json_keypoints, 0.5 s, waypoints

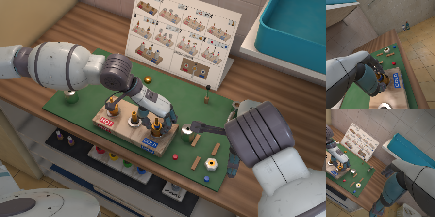R 627 -79 364, 0 0 -100, 90 44 0, 119, tips 21 -14 152, 30 130 154, 6 130 155. L 631 235 80, 0 0 -100, -64 77 0, 26, tips 22 -34 152, 34 -82 154, 8 -80 153. Base. Camera 236 -276 1043, 38 46 -80, 76 -65 -1
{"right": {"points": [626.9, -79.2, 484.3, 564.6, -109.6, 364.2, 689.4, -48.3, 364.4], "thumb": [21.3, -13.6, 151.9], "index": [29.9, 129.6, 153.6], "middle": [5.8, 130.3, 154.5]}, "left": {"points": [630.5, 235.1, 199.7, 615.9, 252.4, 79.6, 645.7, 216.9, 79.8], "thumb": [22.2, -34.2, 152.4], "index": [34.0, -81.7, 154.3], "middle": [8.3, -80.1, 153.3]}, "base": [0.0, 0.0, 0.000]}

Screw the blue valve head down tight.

{"right": {"points": [627.3, -79.6, 484.1, 564.9, -110.0, 364.1, 689.6, -48.7, 364.2]}, "left": {"points": [631.1, 234.6, 201.7, 633.7, 247.6, 81.7, 630.1, 220.0, 81.8], "thumb": [23.7, -66.9, 141.4], "index": [31.4, -64.5, 149.0], "middle": [8.6, -66.6, 148.0]}, "base": [-0.1, 0.1, 0.000]}
